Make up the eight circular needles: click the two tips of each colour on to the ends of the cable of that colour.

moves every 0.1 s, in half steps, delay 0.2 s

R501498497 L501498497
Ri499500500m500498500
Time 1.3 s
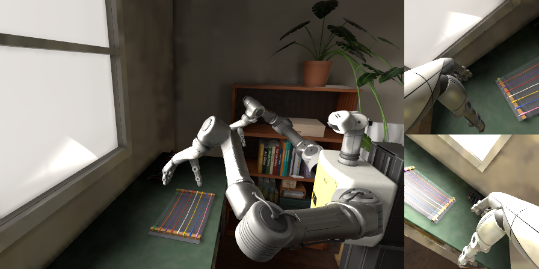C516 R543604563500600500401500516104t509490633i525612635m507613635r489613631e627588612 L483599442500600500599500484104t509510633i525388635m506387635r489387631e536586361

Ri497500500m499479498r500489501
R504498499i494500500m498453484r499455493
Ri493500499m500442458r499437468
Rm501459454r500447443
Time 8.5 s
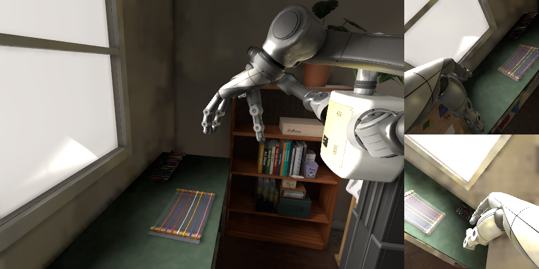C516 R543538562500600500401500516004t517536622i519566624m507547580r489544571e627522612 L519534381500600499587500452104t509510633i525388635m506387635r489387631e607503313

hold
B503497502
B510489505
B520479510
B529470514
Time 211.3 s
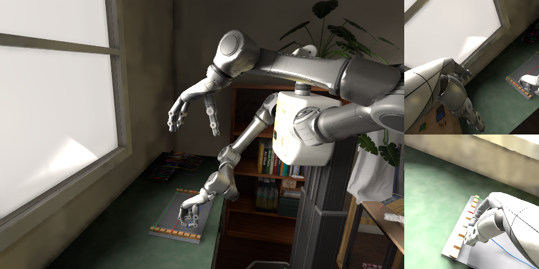C516 R485664463493595471402500522000t518542622i520557623m507548570r489545563e538622557 L495540408500600500593500464104t509510633i525388635m506387635r489387631e592509353

R474434592496500507500t500506497i501495497m500500499e487480585
R472436599494500510500t500507497i501494497m500500498r500501498e493478594
R470438603496500509500t500508497i501493496e499476595
R471444605498500509500t500509497i502492496e506472595
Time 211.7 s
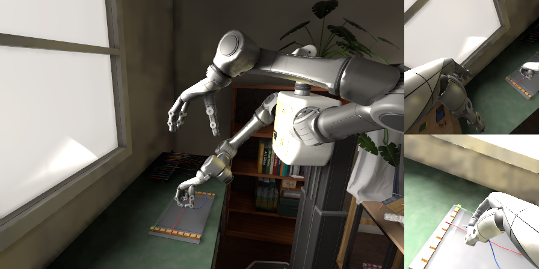C516 R480650481490594468402497522000t518542622i520557623m507548570r489546562e535618573 L495540408500600500593500464104t509510633i525388635m506387635r489387631e592509353

R470448610498500509500t500509496e510466596
R471454613500500508500t499509496m500501499r500500499e516462597
R475462615499500506500t499506498i500494497e522460595
R478470616501508506500t499507497e528464586
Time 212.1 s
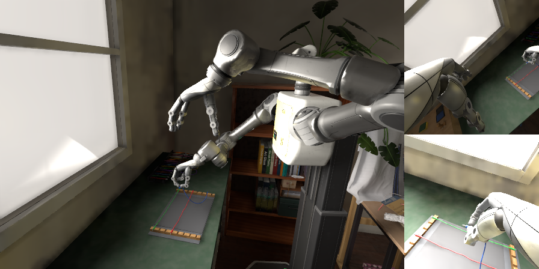C516 R472638504484593466403491522000t518542622i521558623m507548568r489546561e536612595 L495540408500600500593500464104t509510633i525388635m506387635r489387631e592509353

R480478618501522504500t499504499i499496498e534478566
R484488619498536500500t499505498i500495498e536490551
R489502620498544499500t499506497i501494497e538498540
R495512620500546498500t499507497i501493496e540502532
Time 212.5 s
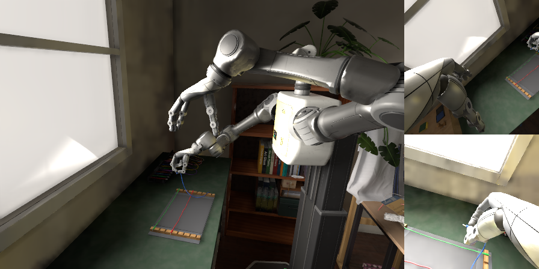C516 R467632530477592469406488532000t518542622i520558623m507549568r489546560e543605614 L495540408500600500593500464104t509510633i525388635m506387635r489387631e592509353

R501522621501548496500t499508496e539506526
R507532618501548494500t499509496i501492495e538508522
R512540616500548492500t500509496e539510518
R518542613500548492500t499510496e538510514
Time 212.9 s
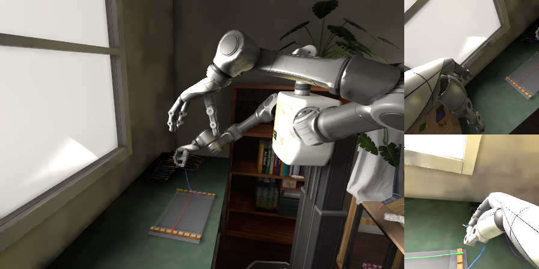C516 R466636557470593477422491562000t518542622i519557623m507549568r489546560e552605622 L495540408500600500593500464104t509510633i525388635m506387635r489387631e592509353

R526542611500548492500t499510496e540510513
R532540612498550492500t499509496e540510513
R538536612499550494500t499509496e540508515
R540530612501548494500t499509496e539506516
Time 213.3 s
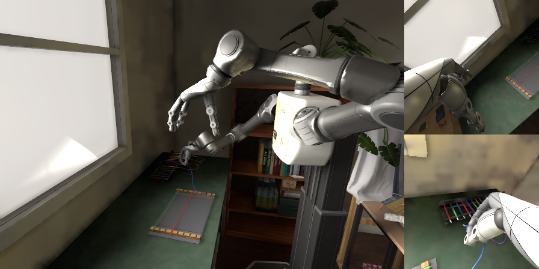C516 R470644582469594486448496585000t518542622i519557623m507549568r489546560e561606627 L495540408500600500593500464104t509510633i525388635m506387635r489387631e592509353

R539526614501548494500t499510496e534502513
R524528613499548494500t499510496e522502505
R501536613498548492500t499510496e497504495
R477548604498548492500t499509496e468512477
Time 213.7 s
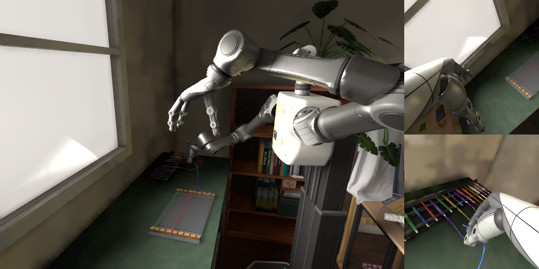C516 R477651607470595496481498598000t518542622i519557623m507549568r489546560e571607631 L495540408500600500593500464104t509510633i525388635m506387635r489387631e592509353

R454564585499548494500t499509496e441518456
R445570564501540498500t499510496e431518448
R448562541502522500500t499510496e440512454
R460546524t499510496e455504467
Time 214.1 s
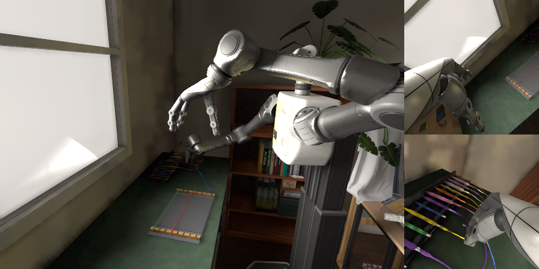C516 R470662628474597503516501599000t518542622i519557623m507549568r489546560e566609627 L495540408500600499593500464104t509510633i525388635m506387635r489387631e592509353

R474524510t498509496
R486510503t498509496
Rt498508496i502493496
Rt498505498i501496498
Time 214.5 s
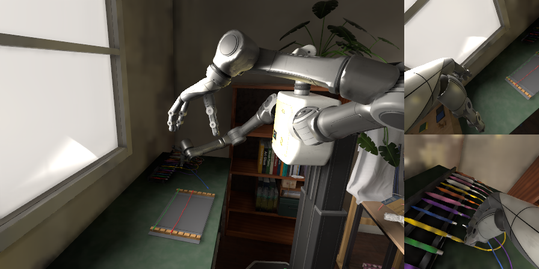C516 R462671633475597506522500598000t518542622i519557623m507549568r489546560e557610621 L495540408500600500593500464104t509510633i525388635m506387635r489387631e592509354

Rt498504498i500497498m500499501r500500501
Rt498504499i500497499m500499502
Rt498504499r500499502
Rt498504499
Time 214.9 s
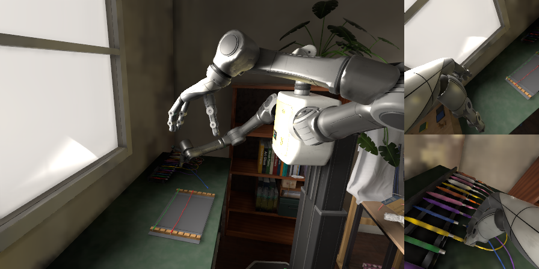C516 R462671633475597506522500598000t518541622i520557623m507548568r489546560e556610620 L495540408500600500593500464104t509510633i525388635m506387635r489387631e592509353

Rt498504498m500500501
R500498500500498500500t498504498
R497500503500494500500t498504498
R493500504500490500500t498504498
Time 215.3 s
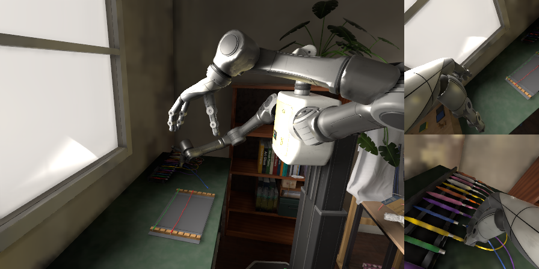C516 R462671633475597506522500598000t518542622i520557623m507548570r489545562e556610620 L495540408500600500593500464104t509510633i525388635m506387635r489387631e592509353

R495500503500492500500t498504498
R496498501t498504498
Rt498504498
Rt498504498
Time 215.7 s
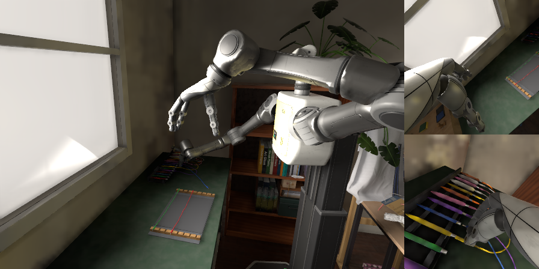C516 R460672634475597505516500599000t518542622i520557623m507548570r489545562e556609620 L495540408500600500593500464104t509510633i525388635m506387635r489387631e592509353

Rt498504498
Rt498504498
Rt498504498
R500498502t498504498
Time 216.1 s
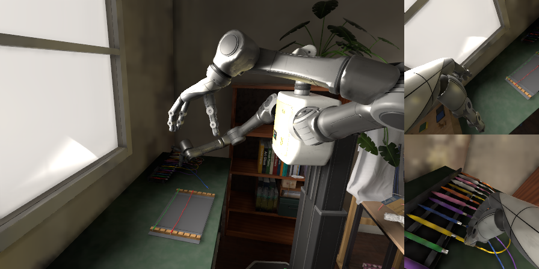C516 R460671634474597504516500599000t518541622i520557623m507548570r489545562e555609620 L495540408500600500593500464104t509510633i525388635m506387635r489387631e592509353

R497498503t498504498
R494498501t498504498
R494498501t498504498
Rt498504498
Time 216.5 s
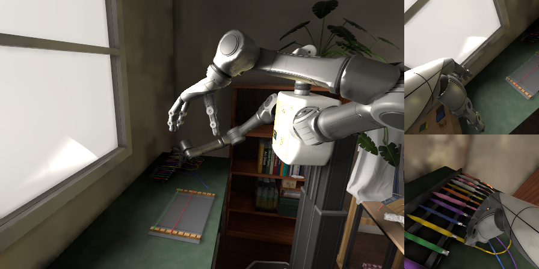C516 R459671634474597504516500599000t518541622i520557623m507548570r489545562e555609620 L495540408500600500593500464104t509510633i525388635m506387635r489387631e592509353

Rt498504498
Rt498504498
Rt498504498
Rt499506498i501495497m500500501r500500501
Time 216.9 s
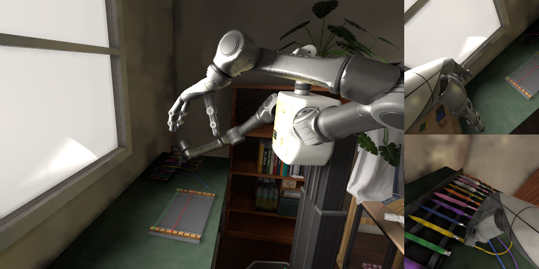C516 R459671634474597504516500599000t518541622i520557623m507548570r489545562e554609620 L495540408500600500593500464104t509510633i525388635m506387635r489387631e592509353

R498498500t499511496i502491495
R496498501t499514495i502488493m500500499r500501500
R494498501t499516493i502486491r500501498
R492498502t500519491i503483489m500501498
R488498501t500521490i503481487
